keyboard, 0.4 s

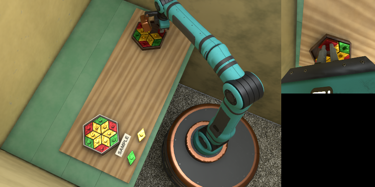R 135 1329 849, 1 100 0, 14 0 -99, 13. Camera 1403, 2 94 34, 100 -2 0

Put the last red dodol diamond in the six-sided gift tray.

> d1 f8 x3
